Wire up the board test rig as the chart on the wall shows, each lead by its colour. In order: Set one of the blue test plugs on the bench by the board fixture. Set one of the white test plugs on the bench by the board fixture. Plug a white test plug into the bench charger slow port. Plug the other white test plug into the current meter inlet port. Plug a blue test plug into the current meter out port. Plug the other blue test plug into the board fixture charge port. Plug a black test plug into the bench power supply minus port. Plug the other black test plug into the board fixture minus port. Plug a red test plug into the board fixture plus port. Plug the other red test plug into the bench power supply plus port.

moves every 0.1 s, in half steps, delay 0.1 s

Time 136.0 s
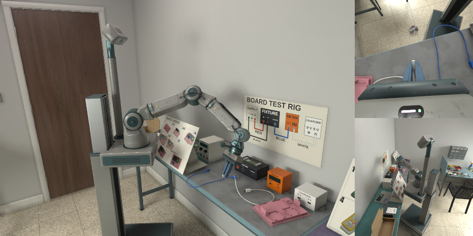C515 R551654524458590487471500596007e519556581

R499508512502568501500
R502510515502568501500
R504510514502568501500
R505510512502568501500
R506514510500568500500e500512477
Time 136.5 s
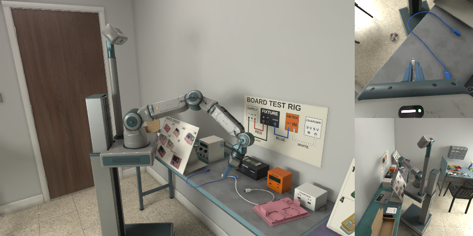C515 R552656527458590514531500595007e519562572

R507518510500570500500e501512482
R512524510500570500500
R515526506500568500500
R515528504500568500500
R515528504498568499500
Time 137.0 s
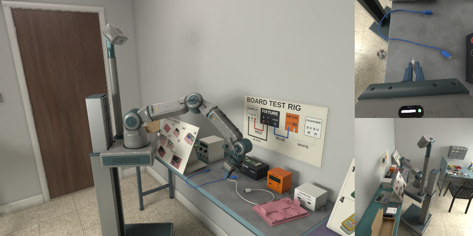C515 R554661530472590533577500564007e519564566

R514528502498566499500
R514528502498560499500
R515530500498548499500e504510501
R515532498498534499500
R515532498498522499500
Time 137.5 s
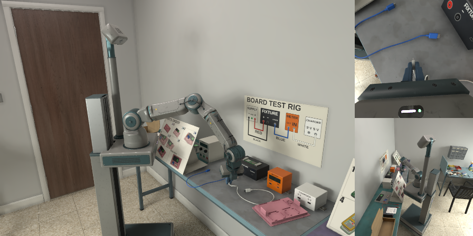C515 R558669530496591542600500509007e519565564

R511526497498516499500
R507516498
hold
hold
R500502500500500500517
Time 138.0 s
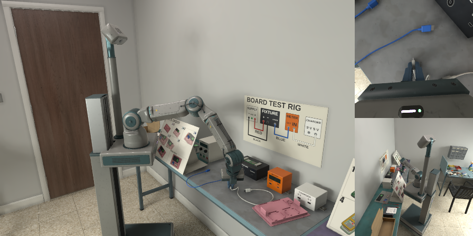C515 R560674530501591541600500497007e519568563

R501502498
hold
hold
hold
hold
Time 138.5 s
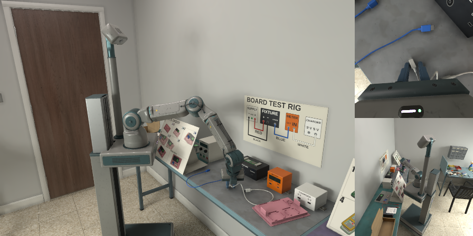C515 R560674530501591541600500496024e519568563

R500484500
R499462502498498499514
R498442508501492498500
R498434516500484500500
R496436530502470501500
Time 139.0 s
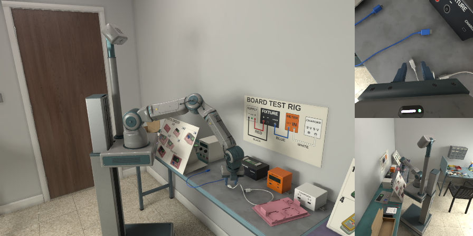C515 R560669530501591540600500497038e519563565

R496438543504458501500
R494440550504450501500e498474537
R493442548504450501500
R492444550504450501500
R491446547503450503500
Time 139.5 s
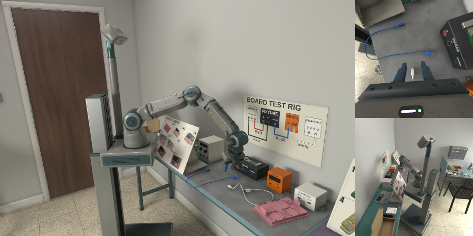C515 R559652540486590541594500533038e517554573

R491452545503450503500
R491458545502450501500
R491464545502450501500
R490468543501452502500
R491472541499452502500e493486546
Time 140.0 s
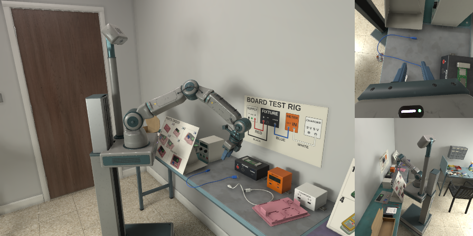C515 R557640552468589532571500571038e515547582

R491474541500450500500
R490474543500450500500
R491476539499452502500
R494478536499458502500
R495480532501464502500
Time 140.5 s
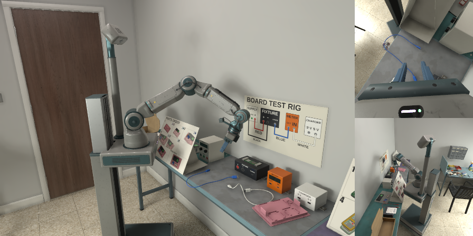C515 R555633563457589515534500594038e512542593

R495484524502472501500
R498490514500480500500
hold
R499500502
hold
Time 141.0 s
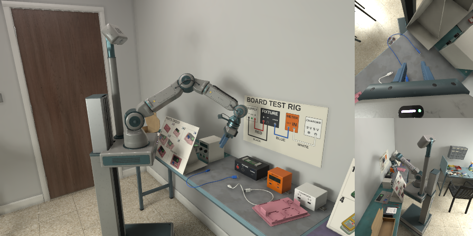C515 R554629568453588505512500599038e510540598

hold
hold
B500500494
B501500483
B502500467
